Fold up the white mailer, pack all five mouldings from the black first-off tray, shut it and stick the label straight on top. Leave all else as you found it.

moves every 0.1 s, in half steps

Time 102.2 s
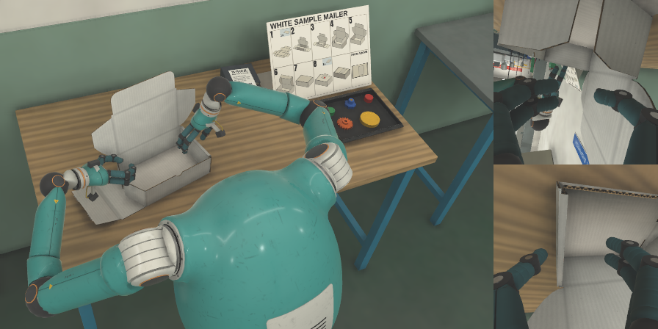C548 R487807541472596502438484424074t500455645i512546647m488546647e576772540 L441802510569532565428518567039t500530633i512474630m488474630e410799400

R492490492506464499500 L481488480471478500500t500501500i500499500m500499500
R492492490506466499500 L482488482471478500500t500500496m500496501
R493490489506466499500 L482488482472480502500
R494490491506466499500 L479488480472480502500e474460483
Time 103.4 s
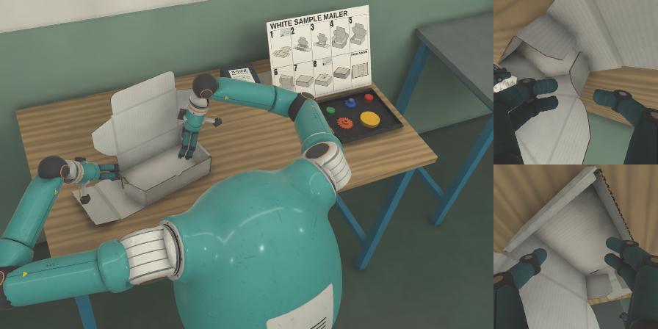C548 R480805535477597496511499401075t500454646i512546647m488546647e567767542 L427803498535575556408539505040t500529629i512472630m488472630e396774392

R484508493506466499500 L483516489472478502500
R484508493508466498500 L488522492472478502500
R486508493508466498500 L492526493472480502500
R487508495506466499500 L495528495471480500500
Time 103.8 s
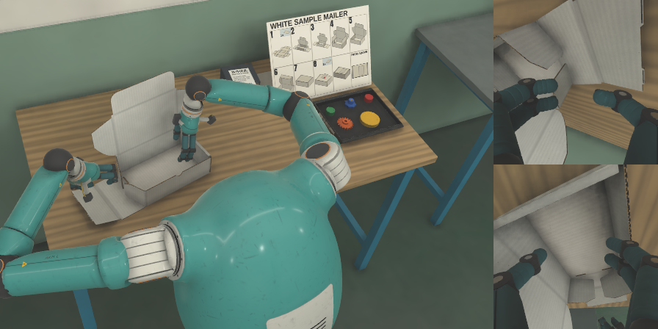C548 R477806534479598496536503407075t500454646i512546647m488546647e563766542 L424808496526586544409537482040t500529629i512472630m488472630e394771397

R486508493506466499500 L493528497470478503500
R486510493506468499500 L493530497470478503500
R489524494506472499500 L495530497472478502500
R491544496504478499500 L495530495472478502500
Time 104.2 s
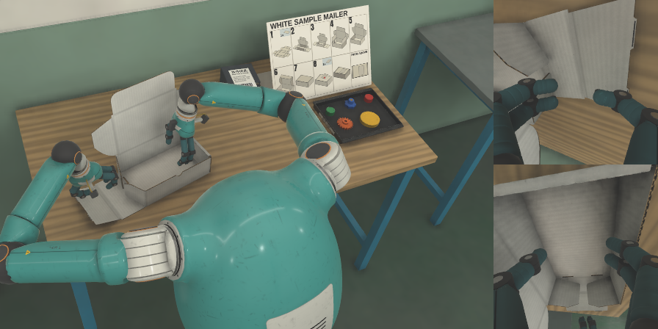C548 R474810533482598495557507418075t500454646i512546647m488546647e559766542 L422815495519594528414529459040t500529629i512472630m488472630e395771405

R495570497 L493528497472480502500
R500586498 L496530499474480502500
R500570500 L503544503478484501500
R500542500 L510550508484488502500
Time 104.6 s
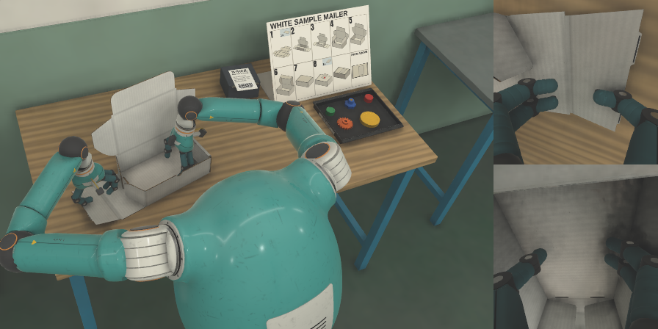C548 R474825532482598495559507419075t500454646i512546647m488546647e559773539 L422823495515598513420520443040t500529629i512472630m488472630e396773414

R500524500 L510534506492494502500
R502522500
R502522500
R502522500502500502500i500499501 Lt500501500
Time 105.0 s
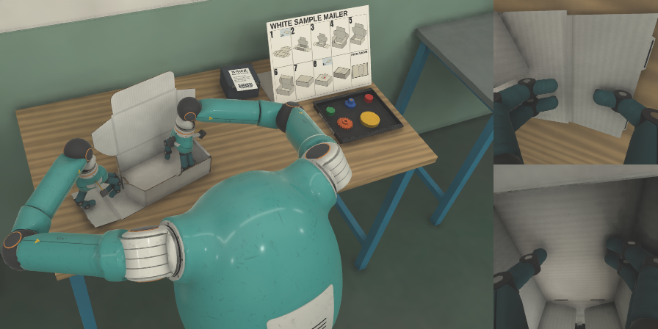C548 R474826532483598494559505419075t500454646i512546645m488546647e559774539 L423826495514598511421518441040t500529629i512472630m488472630e398775416

hold
Ri500500502
Ri500500503
hold
Ri500500504 L497498503t500500501
hold
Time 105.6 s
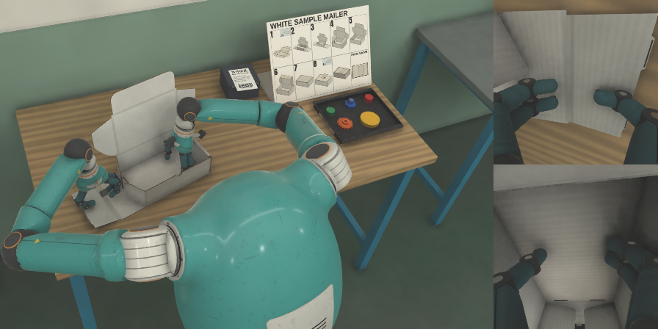C548 R474826532483598494559505420075t500454646i512545645m488546647e558774539 L423826495514598511421518441040t500529629i512472630m488472630e398775416

L498498502
hold
Lt500500499
hold
L512498508498498500500
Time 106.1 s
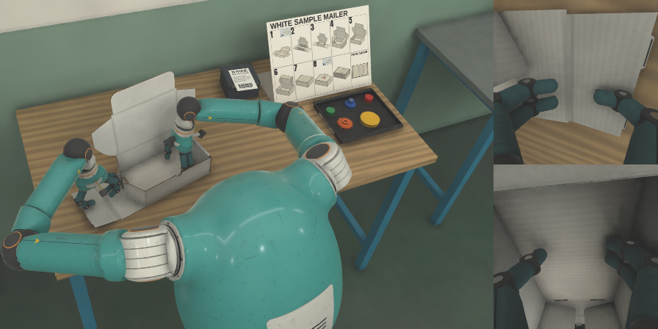C548 R474826532483598494559505420075t500454646i512545646m488546647e558773539 L423826495514598511421518441040t500529629i512472630m488472630e398775416

L537496520498494500500
Ri500501503 L552496530498494500500
L548498532
L538500531
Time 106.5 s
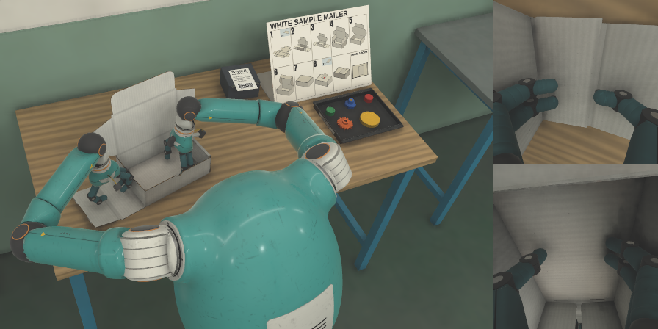C548 R474826532483598494559505420075t500454646i512545647m488546647e558773539 L432825500514599510423517439040t500529629i512472630m488472630e401777424

L530500526
L523500521
L516500515
L508500510
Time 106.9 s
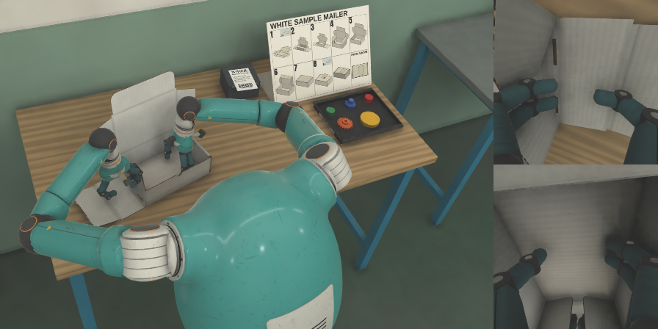C548 R474826532483598494559505420075t500454646i512545647m488546647e558773539 L437825505514599510423517439040t500529629i512472630m488472630e403778429

hold
Ri500501502 L488502492
L468502474
L446494459
